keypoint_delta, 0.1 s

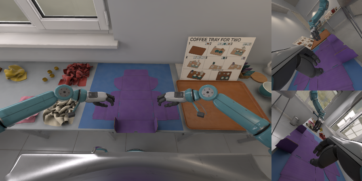R 154 548 273, -30 95 7, -92 -31 23, 20, tips 15 29 125, 21 64 125, 4 64 125. L -151 548 273, 30 95 7, -92 31 -23, 19, tips 15 -30 124, 22 -64 125, 4 -64 125. Base. Head 0 56. Camera 1426, 0 83 56, 100 0 0

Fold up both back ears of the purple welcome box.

R511508551496499501504501499t500500500i500500500m500500500 L489508551504499501496501499t501500499m500500500
